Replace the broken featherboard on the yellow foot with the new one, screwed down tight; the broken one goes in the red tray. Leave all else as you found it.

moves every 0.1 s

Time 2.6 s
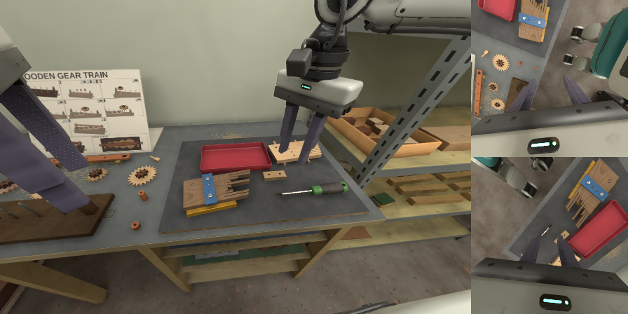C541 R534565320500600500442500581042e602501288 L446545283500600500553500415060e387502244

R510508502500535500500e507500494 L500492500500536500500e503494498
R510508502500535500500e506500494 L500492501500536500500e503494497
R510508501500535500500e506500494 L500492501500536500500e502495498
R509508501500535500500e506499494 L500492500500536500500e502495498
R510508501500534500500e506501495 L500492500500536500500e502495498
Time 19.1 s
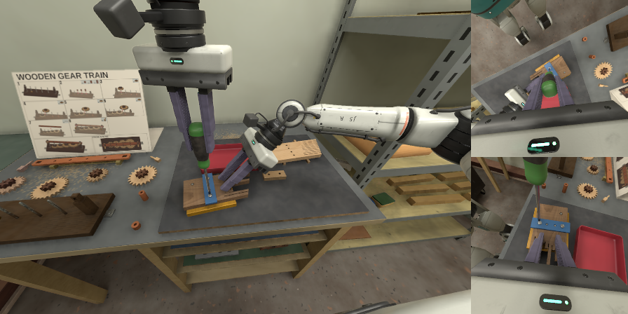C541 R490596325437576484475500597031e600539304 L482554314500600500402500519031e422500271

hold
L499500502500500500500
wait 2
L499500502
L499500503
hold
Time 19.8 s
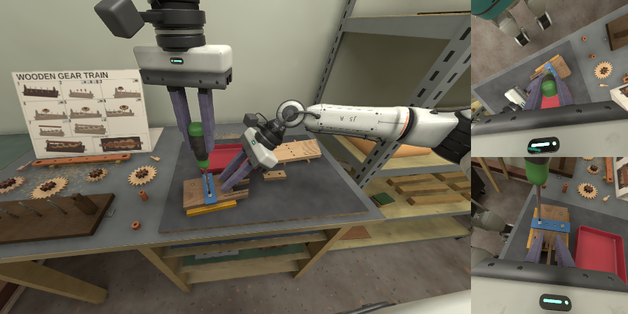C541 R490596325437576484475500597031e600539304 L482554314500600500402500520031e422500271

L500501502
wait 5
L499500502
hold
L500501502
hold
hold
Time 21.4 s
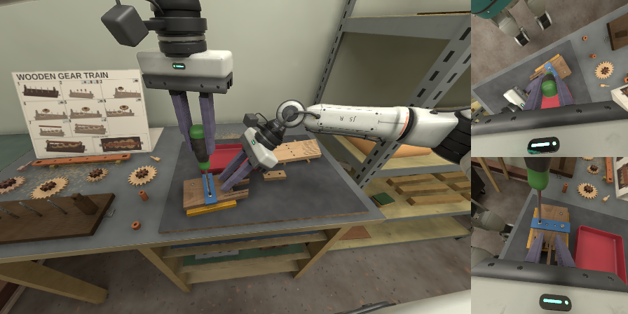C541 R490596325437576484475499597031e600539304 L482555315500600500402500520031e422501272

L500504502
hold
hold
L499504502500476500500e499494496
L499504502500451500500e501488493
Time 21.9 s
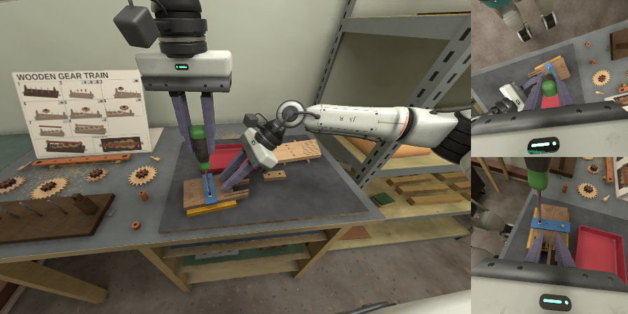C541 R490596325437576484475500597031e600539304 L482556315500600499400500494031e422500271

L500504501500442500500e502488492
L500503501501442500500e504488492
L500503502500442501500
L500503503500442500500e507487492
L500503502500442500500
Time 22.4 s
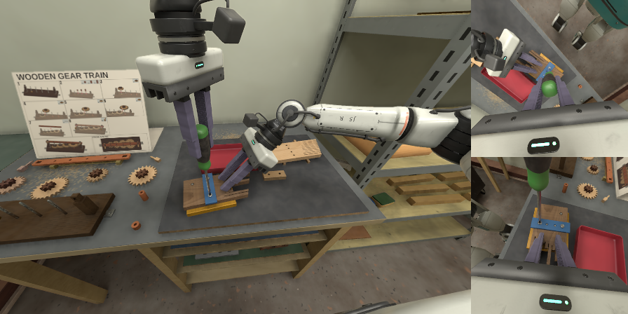C541 R490596325437576484475499597031e600539304 L482555315500600499461500408031e425493267

L500503502500442501500e508486490
L500503502500442501500
L500503502500441500500e510486489
L499503502500441500500e507490492
L499503502500442501500e503496497
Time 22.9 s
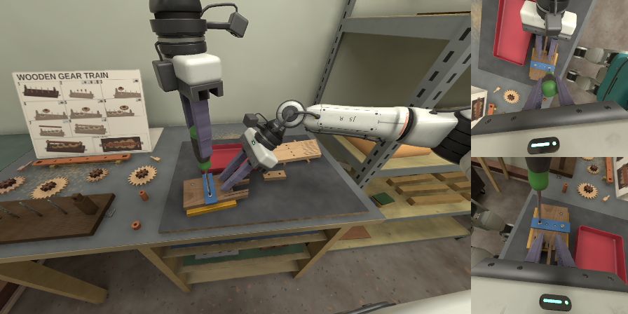C541 R490596325437576484475499597031e600539304 L482556315500600500566500425031e429486262

L499503502500442501500e501500500
L499503502500442500500e499501501
L499503502500442500500e499501501
L499503502500442500500e500500500
L499503502500442500500e501499499
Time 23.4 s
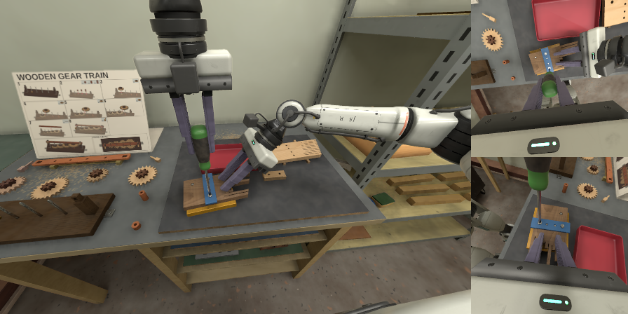C541 R490596325437576484475499597031e600539304 L482555315500600500597500525031e429486262

L499503502500442500500e500500500
L499503502500442500500e500500501
L499503502500441500500e501499499
L499503501500441500500e500500500
L499503501500446500500
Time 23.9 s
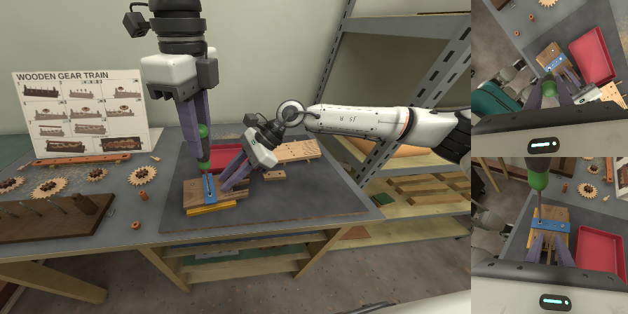C541 R490596325437576484475500597031e600539304 L482555315500600500520500598031e430486261

L499503502500467500500
L500503502500489500500
hold
L500503502500500500500
L500502502
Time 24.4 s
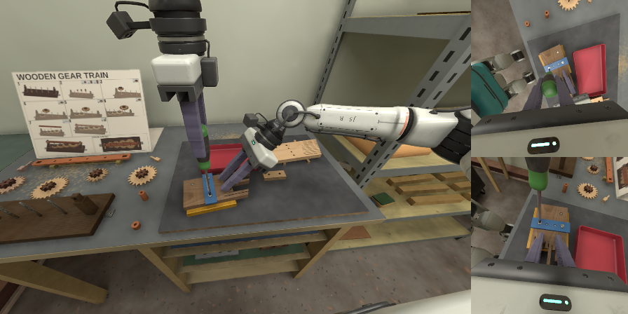C541 R490596325437576484475499597031e600539304 L482555315500600500501500600031e431485260

L500499501500503500500
L500495501500509500500e494505504
L499495502500529500500e489511510
L499498502500548500500e489514511
L500500501500555500500
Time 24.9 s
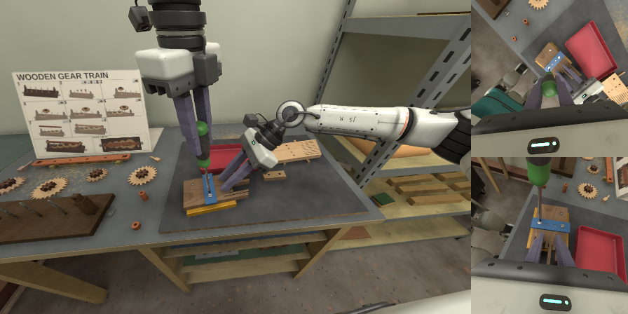C541 R490596325437576484475500597031e600539304 L482554315500600501552500586031e427489264

L500501501499557500500e493514510
L500501502499557500500
L500501502500557500500e496509506
L500501501500557500500e497506504
L500501501500557500500
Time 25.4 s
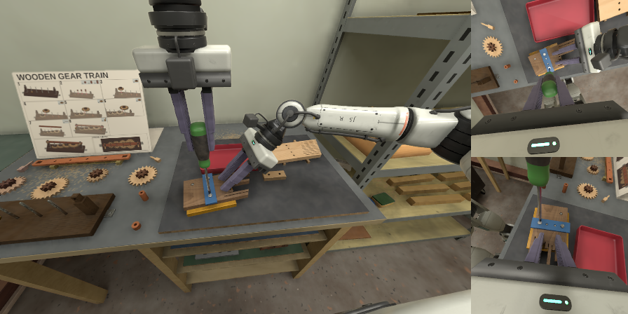C541 R490596325437576484475500597031e600539304 L482554315500600500600500493031e424495268

L500501501500558500500e497512508
L500501501499558500500
L500500501500557500500e498511507
L500501501500557500500
L500501501500557500500e499510506
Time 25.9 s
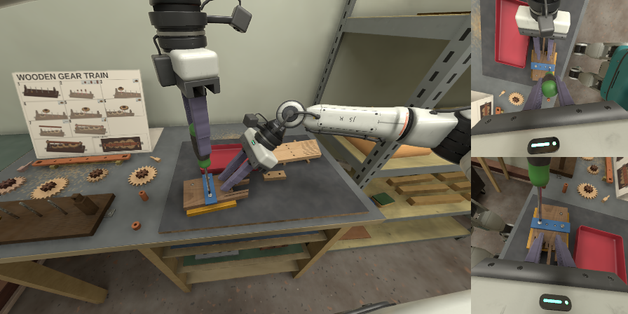C541 R490596325437576484475500597031e600539304 L482554315500600500539500408031e422502272

L500501501500557500500
L499501501500557500500e499509505
L499501501500557500500
L500501501500557500500e500506503
L499501501500558500500e500501500
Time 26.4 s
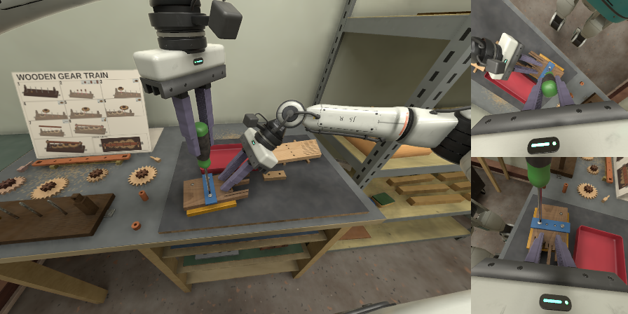C541 R490596325437576484475500597031e600539304 L482554315500600500435500424031e422507275

L499500501500558500500e500497498
L499501501500557500500
L499505501500557500500e499501501
L500508501499553500500e498499499
L499505502500533500500
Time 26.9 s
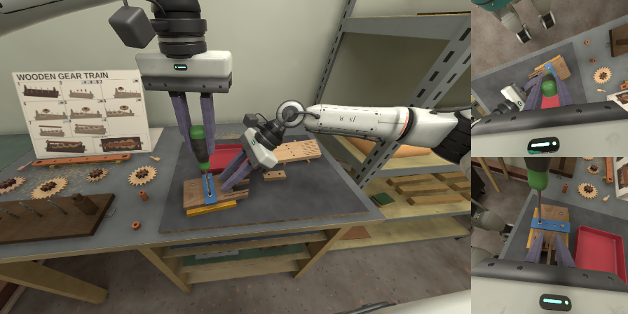C541 R490596325437576484475499597031e600539304 L482555314500600500401500516031e421507275

hold
hold
L499504502500500500500
hold
hold
L500504502500475500500
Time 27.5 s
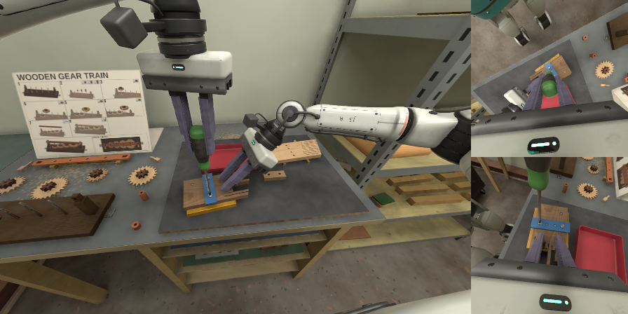C541 R490596325437576484475499597031e600539304 L482555315500600500401500516031e421508275

L500504502500450500500e499492495
L500504502500441500500e500488494
L500504502500441500500e501489494
L500504502500441500500e501489494
L500504502500441500500e502489494
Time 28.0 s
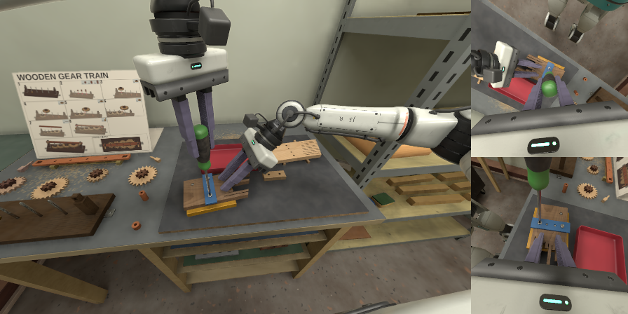C541 R490596325437576484475499597030e600539304 L482556315500600500441500419031e422502272

L500504502500441501500e503489493
L500504502500440501500e504489493
L500504502500440500500e504488493
L500504502500441500500e504488492
L500504502500441501500e505488492
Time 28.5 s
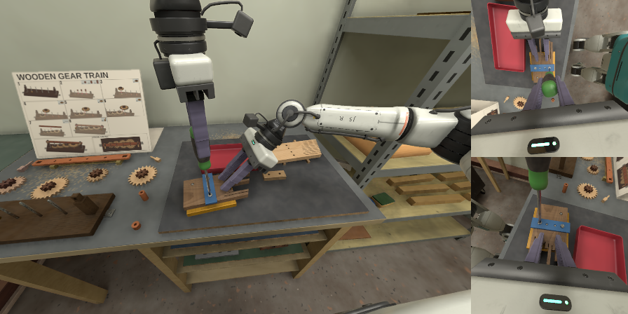C541 R490596325437576484475499597030e600539304 L482555315500600500546500411031e424495268

L500504502500441501500e506487492
L499504502500441500500e506487491
L499504502500441500500e507487490
L499504502500440500500e509487490
L499504502500440501500e510488490
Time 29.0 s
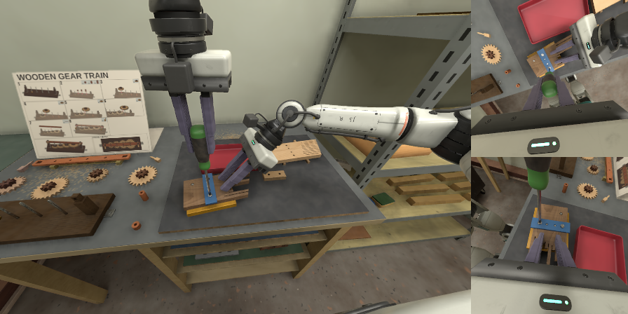C541 R490596325437576484475499597030e600539304 L482555315500600500600500503031e428488263

L499504502500441501500e506494495
L499504502500441500500e501498499
L499504502500441500500e501498499
L499504501500441500500e501499499
L499504501500440500500e499500500
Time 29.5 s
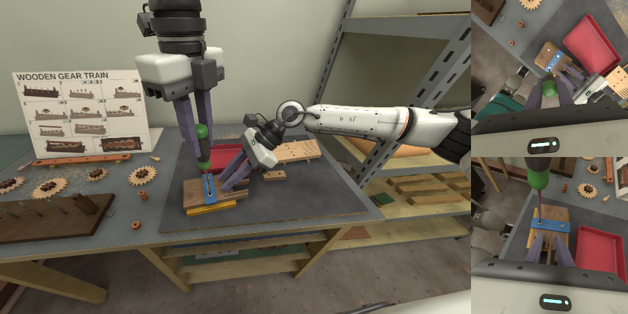C541 R490596325437576484475499597030e600539304 L482555315500600500542500591031e430486261

L499504501500444500500e501498499
L499504502500465500500
hold
L500504502
hold
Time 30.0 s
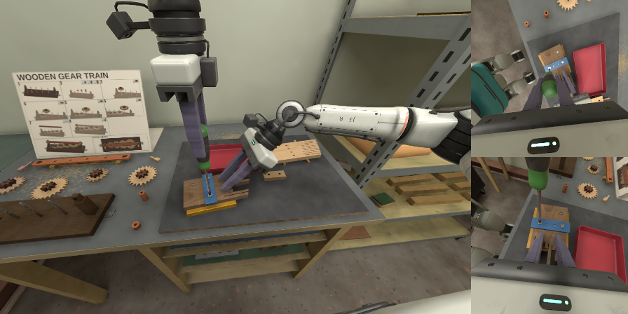C541 R490596325437576484475499597030e600539304 L482555315500600500502500600031e430485261

L500503502
L500499502500502500500
L500495502500508500500
L500495501500528500500
L499498501500547500500e492510508
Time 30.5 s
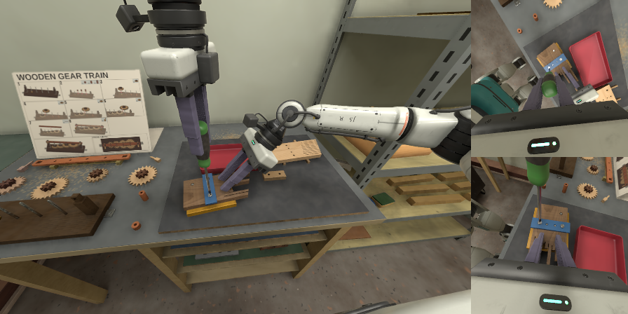C541 R490596325437576484475499597030e600539304 L482554315500600500532500595031e429486262

L499501501500555500500
L500501502500557500500e492512510
L500501502499557500500
L500500501499557500500e495513509
L500501501500557500500
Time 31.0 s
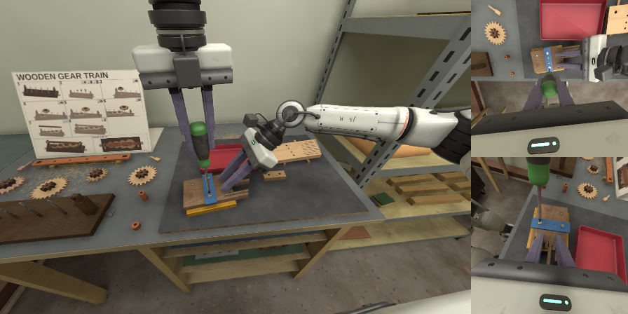C541 R490596325437576484475500597030e600539304 L482553315500600500599500515031e425493267

L500501501500557500500e495511507
L500501501500557500500
L500501501500558500500
L500501501499558500500e498511506
L500501501499557500500
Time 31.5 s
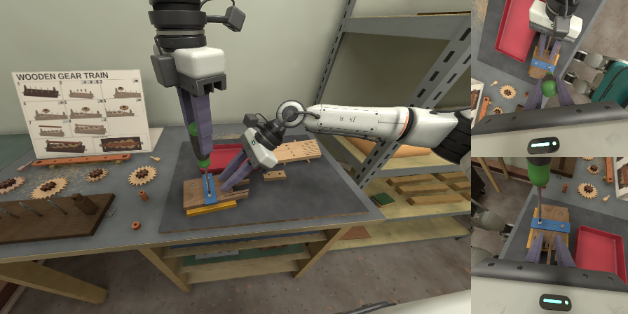C541 R490596325437576484475500597030e600539304 L482554315500600500558500418031e423500271

L500501500500557500500
L499501501500557500500e498510505
L499501501500557500500
L500501501500557500500e499509505
L500501501500558500500e499504502
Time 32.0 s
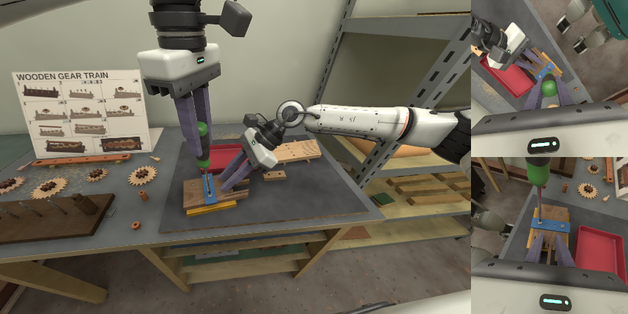C541 R490596325437576484475500597030e600539304 L482554314500600500453500412031e422506274

L499501501500558500500e499500499
L499501501500557500500
L499501502500557500500e499500500
L500505502500557499500e499499500
L500507501500549499500e498505502
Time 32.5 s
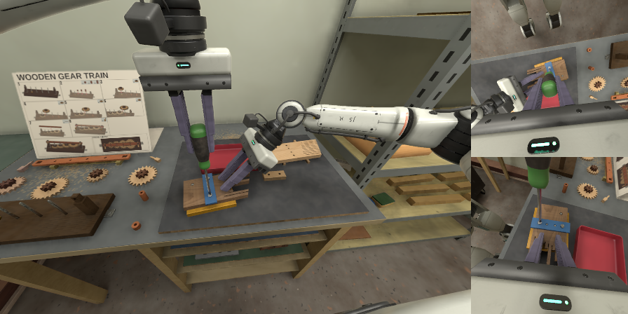C541 R490596325437576484475499597030e600539304 L482555314500600500400500500031e421507275

L499506501500508500500e499503501
L500504502500465500500e499495497
L500504502500445500500e500491496
L500504502500441500500e500490495
L500504502500441500500e501490494
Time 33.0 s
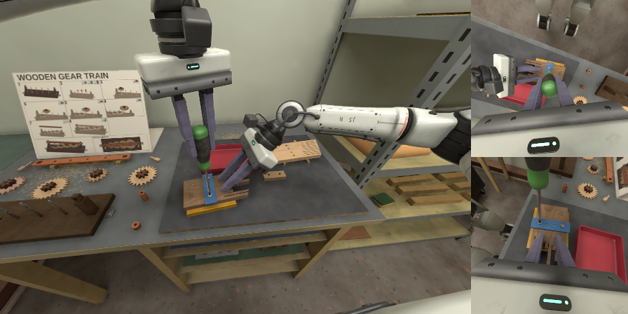C541 R490596325437576484475499597030e600539304 L482555314500600500424500435031e421504273

L500504502500441500500e501490494
L500504502500441500500e502489494
L500504502500440500500e502488493
L500504502500440500500e503489493
L500504502500441500500e504489493
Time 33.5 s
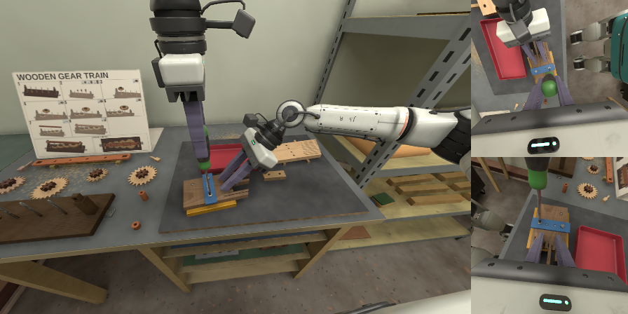C541 R490596325437576484475499597030e600539304 L482555315500600500526500403031e423498270

L500504502500441500500e503491495
L500504502500441500500e503492495
L499504502500441500500e505490494
L499504502500440500500e506488492
L499504502500440500500e507487491
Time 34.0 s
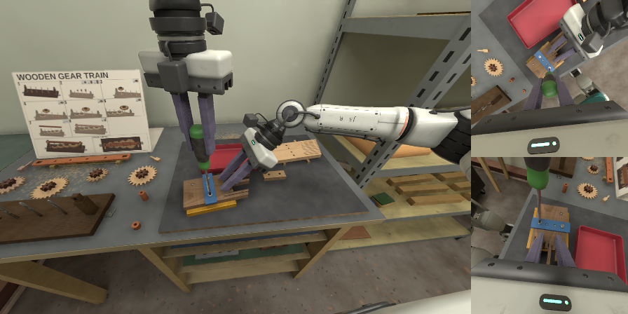C541 R490596325437576484475499597030e600539304 L482555315500600500598500481031e425492266

L499504502500441500500e509487491
L499504502500441500500e510487491
L499504502500441500500e509489492
L499504502500441500500e505494496
L499504502500440500500e503497498
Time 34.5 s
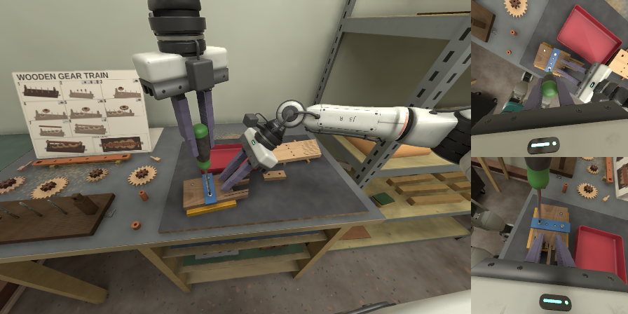C541 R490596325437576484475499597030e600539304 L482555315500600500561500579031e429486261

L499504502500440500500e501499500
L500504502500445500500
L500504502500465500500
hold
L499504502500497500500
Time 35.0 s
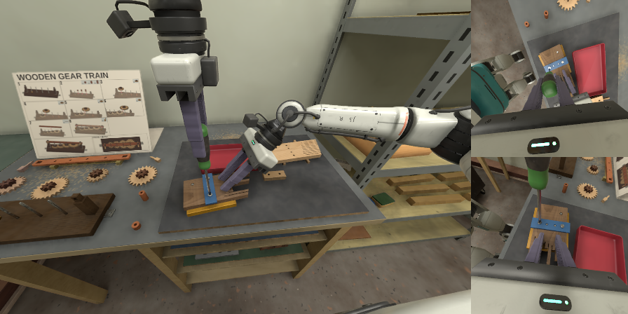C541 R490596325437576484475499597030e600539304 L482555315500600500502500600031e431485260

hold
L499503502
L500499501500502500500
L500495501500509500500e495506505
L500495502500528500500e490512510
